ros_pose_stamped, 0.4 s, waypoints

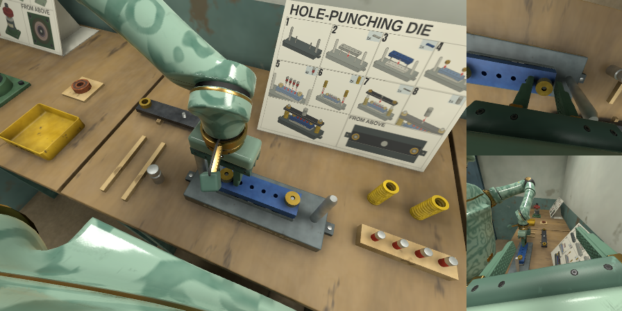R 453 -259 1231, 2 100 -9, 95 1 30, 110. L 335 121 932, -1 0 -100, 4 100 0, 38. Base. Camera 143 27 1331, 51 21 -84, 38 -92 0
right_pose: {position: {x: 0.4526, y: -0.2591, z: 1.2310}, orientation: {x: -0.442, y: -0.593, z: -0.546, w: 0.393}}
right_gripper: {position: 0.1100}
left_pose: {position: {x: 0.3351, y: 0.1213, z: 0.9324}, orientation: {x: -0.018, y: -1.000, z: 0.001, w: 0.003}}
left_gripper: {position: 0.0380}
base: {forward: 0.0000, left: 0.0000, turn_left: 0.000}

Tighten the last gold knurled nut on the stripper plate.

right_pose: {position: {x: 0.4527, y: -0.2590, z: 1.2310}, orientation: {x: -0.442, y: -0.593, z: -0.547, w: 0.393}}
left_pose: {position: {x: 0.3356, y: 0.1214, z: 0.9320}, orientation: {x: 0.406, y: -0.914, z: 0.002, w: 0.003}}
base: {forward: 0.0003, left: 0.0003, turn_left: 0.000}
